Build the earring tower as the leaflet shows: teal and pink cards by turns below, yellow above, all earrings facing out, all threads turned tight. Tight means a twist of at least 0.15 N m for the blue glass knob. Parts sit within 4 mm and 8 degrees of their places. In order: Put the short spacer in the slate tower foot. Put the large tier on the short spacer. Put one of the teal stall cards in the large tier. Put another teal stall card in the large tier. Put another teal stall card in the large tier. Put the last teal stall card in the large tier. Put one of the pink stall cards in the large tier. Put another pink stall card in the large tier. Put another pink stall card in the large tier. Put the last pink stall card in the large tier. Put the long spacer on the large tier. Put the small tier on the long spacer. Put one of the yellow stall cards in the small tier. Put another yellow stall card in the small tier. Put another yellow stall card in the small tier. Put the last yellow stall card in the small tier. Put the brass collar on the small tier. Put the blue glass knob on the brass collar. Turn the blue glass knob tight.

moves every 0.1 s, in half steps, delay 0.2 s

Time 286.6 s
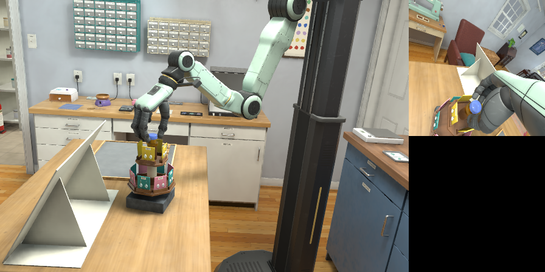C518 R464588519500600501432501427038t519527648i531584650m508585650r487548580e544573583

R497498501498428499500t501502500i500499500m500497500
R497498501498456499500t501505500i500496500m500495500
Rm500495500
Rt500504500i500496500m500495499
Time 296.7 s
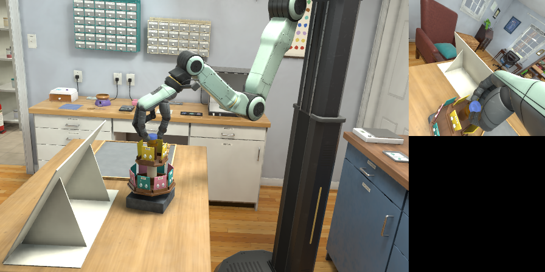C518 R464588519500600499406499465022t518534648i531575650m508575650r487552567e549574580

R500500500502560501500
R502500501502532501500
hold
hold
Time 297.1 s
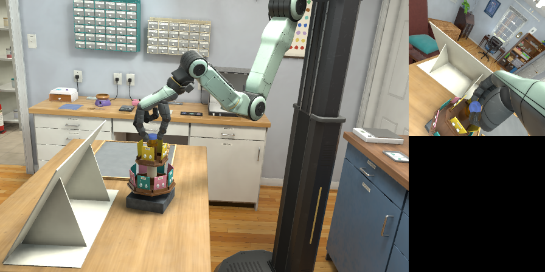C518 R463588519499600499400499499022t517534648i531574650m508575650r487552567e548572575

Rt507515496i499494498m499490496
Rt503506499i500498499m500496499
Rt500499500i500501500m500501500
hold
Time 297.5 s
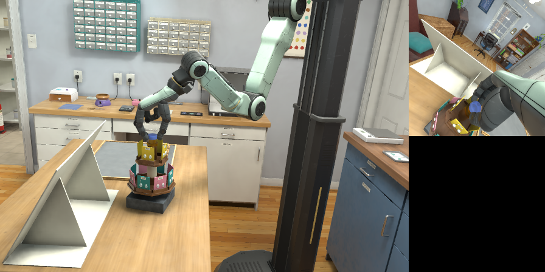C518 R463588519499600500400499503022t516534648i531574650m508576650r487552567e548572575

R500500500t500499500
R500500500t500499500i499501500m500501500
Rt500498500i500502500m500502500
Rt501494500i500508500m500508500r500499503
Rt502495500i500509500m500507499r500497507
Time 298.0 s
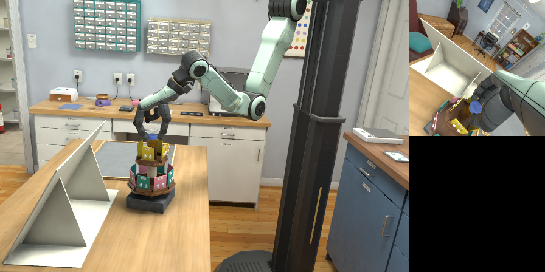C518 R464588519500600500400500503027t516531648i530577650m509578650r487552567e548572575

Rt503498500i500505500m500504499r500497508
Rr500498507
Rr500500505
Rr500500504
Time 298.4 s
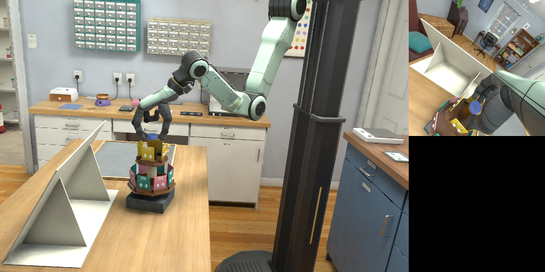C518 R464588519500600500400500503039t518527648i531585650m509585649r487548575e548572575

hold
hold
R500500500500466500500
R500500500500434500500
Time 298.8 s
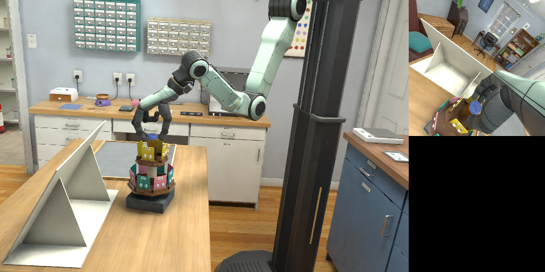C518 R464588519500600500400500503038t519527648i531584650m509585649r487548579e548572575

R501500503500424500500
R501500503498424499500
R499500502498426499500
R498500499498424499500t501501500
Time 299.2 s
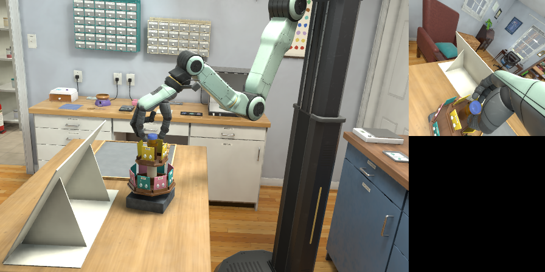C518 R464588519500600501410500457038t519527648i531584650m509585649r487548580e548574580

R498500499498422499500
R499498502497422501500
R501498503498420499500
R499498502498424499500i500499500m500499500
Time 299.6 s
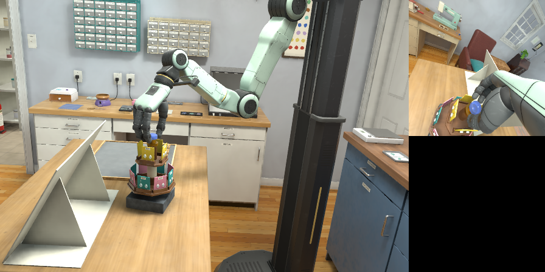C518 R464588518499600501449500414037t519528648i531584650m509585649r487548580e542572583

R497498501498454499500t500504500i500495500m500496500
hold
Ri500495500m500496500
R502498501500500500500t500503500i500495500m500496500
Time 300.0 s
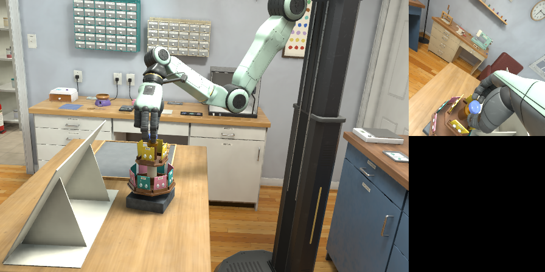C518 R463588519499600500490500401032t520530648i531581650m509582649r487548580e532568582

Ri500495500m500496500
Rt500503500i500495500m500496500
Rt500499500i500499500m499500500
Rt501507499i499496499m499498499r500500499
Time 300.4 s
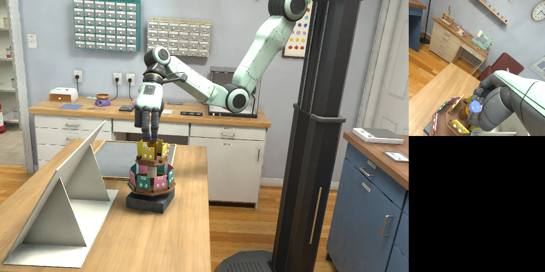C518 R464588519499600500490500401025t519532648i531576650m509578650r487548580e532568582

Rt501515496i499493497m499494497r500500496
R500500500500506500500t502520495i498490497m500492497
R500502500500536500500r500500496
R500500500500564500500t502519494i498490497m500492497r500500497
R500500500500550500500r500500497
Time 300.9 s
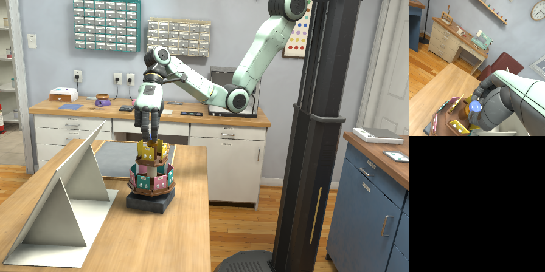C518 R464588519500600500488500401022t519534648i531575650m508576649r487548576e532568582

R497500501499520502500t507519495m499490497r500501497
Rt510519495r500501497
R496500502500502500500
R497500501t510519495r500501497
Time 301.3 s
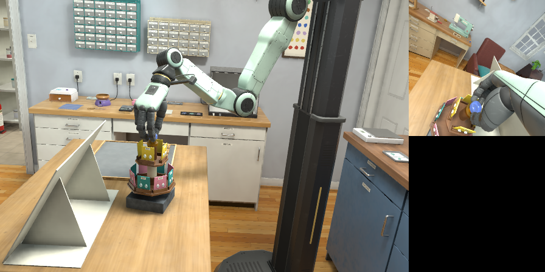C518 R464588519500600499457499410021t514535648i531574650m508577649r487549572e539571584

Rt509517496i498492498m500492497
Rt504507499i499497499m500497499r500500499
Rt499500500i500501500m500501500r500499502
Rt500499500
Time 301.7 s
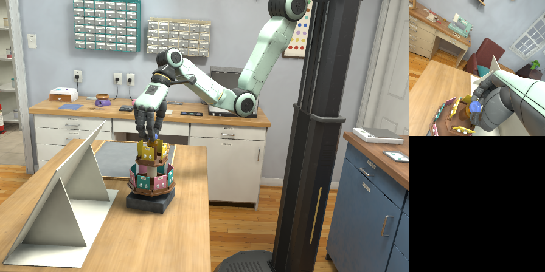C518 R464588519500600499457499410021t515534648i531574650m508576649r487550569e539571584

Ri500501500m500501500
Rm500501500
Rt500498500i500502500m500502500
Rt501494500i500508500m500506500r500500502
Rt503493500i499510500m500506500r500499505
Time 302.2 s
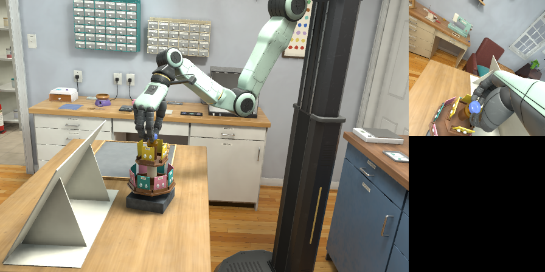C518 R464588519500600499456499410026t515532648i531576650m508578650r487549571e539571583

Rt504497500i499506500r500499506
Rr500500506
R500486500m500501500
R502470501
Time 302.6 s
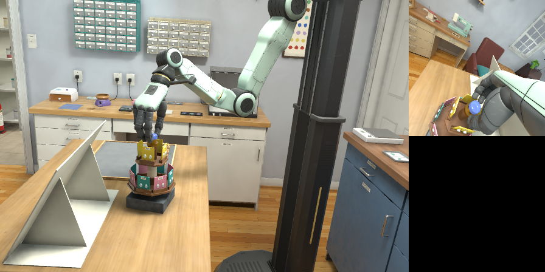C518 R464588519500600499456499410039t518526648i530585650m508584650r487548576e539571583

R515464510500504500500t501501500r500500501
R533468523500508500500
R554474535500512500500
R569476545501516498500
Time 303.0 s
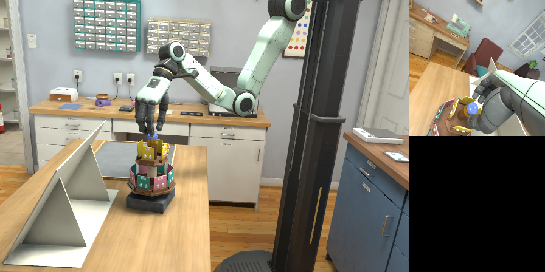C518 R465583520500600499455499411038t519527648i530585650m508585650r487549579e539571583

R575478549501518498500
R574480548503518499500
R558484540503514499500
R540488527501510498500
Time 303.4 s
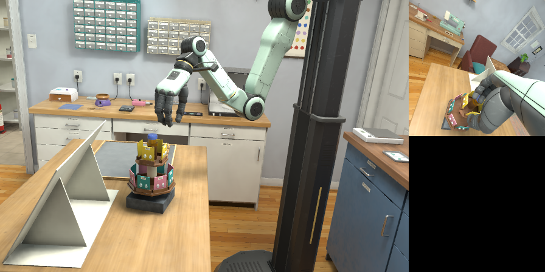C518 R481576530499600499444499417038t519528648i530585650m508585650r487549579e549576588

R520494514
hold
R500500500501500498500
hold
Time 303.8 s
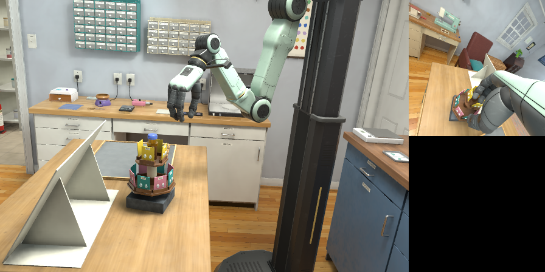C518 R489574535499600500438499421038t519528648i530585650m508585650r487549579e557578592

R500500500
hold
hold
hold
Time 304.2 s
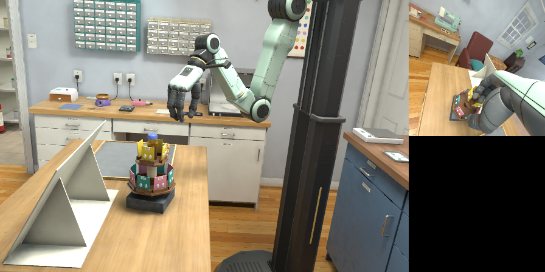C518 R489574535499600500438500421038t519528648i530585650m508585650r487549579e556578592

hold
hold
hold
hold
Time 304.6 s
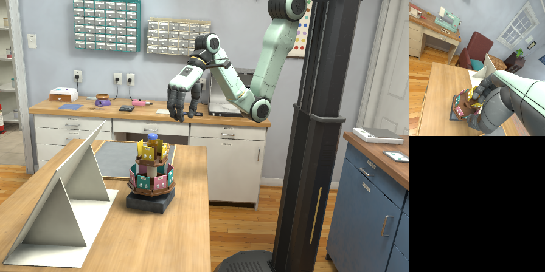C518 R489574535499600500438500421038t519528648i530585650m508585650r487549579e556578592

hold
hold
hold
hold
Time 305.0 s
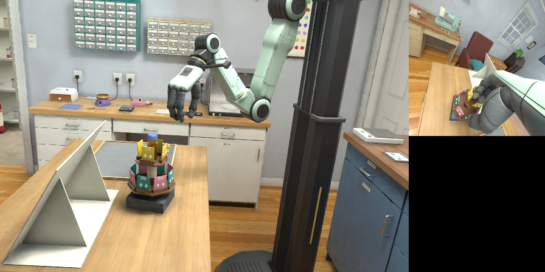C518 R489574535499600500438500421038t519528648i530585650m508585650r487549579e556578592

done
